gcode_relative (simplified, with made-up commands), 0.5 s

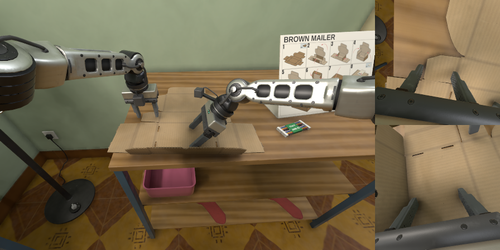R 507 -21 18, 0 59 -81, 100 0 0, 85. L 617 154 25, 10 -5 -99, 0 -100 5, 60. Base. Head 0 42. Camera 121 0 410, 74 0 -67, 0 -100 0

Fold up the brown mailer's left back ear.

T1 G91 G1 X0.0 Y0.0 Z0.0 A0.0 B0.0 C0.0 S84.6
T2 G91 G1 X-1.2 Y-16.5 Z16.1 A0.4 B-5.0 C0.5 S59.7
